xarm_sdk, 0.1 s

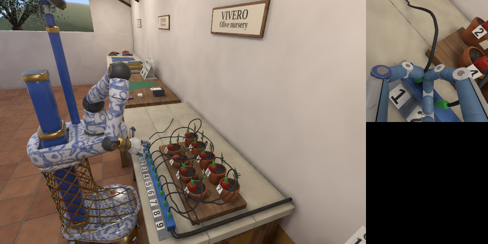R 292 -227 61, 80 32 -51, 36 -93 -2, 0, tips 0 -13 133, 2 1 132, -6 6 131. Base. Camera 42 -1114 680, 42 79 -45, 89 -45 3
arm.set_servo_cartesian([291.5, -227.4, 61.5, -178.0, -59.5, 19.4])
arm.set_gripper_position(2)
arm.move_thumb(0.0, -13.4, 133.0)
arm.move_index(2.3, 1.0, 131.9)
arm.move_middle(-6.2, 5.9, 131.3)
base.move(0.0, 0.0, 0.0)

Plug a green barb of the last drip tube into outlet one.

arm.set_servo_cartesian([290.4, -227.8, 54.7, -178.2, -59.0, 19.6])
arm.set_gripper_position(122)
arm.move_thumb(0.0, 8.8, 114.7)
arm.move_index(-24.3, -14.2, 101.1)
arm.move_middle(16.2, -9.1, 104.9)
base.move(-0.1, 0.0, 0.0)
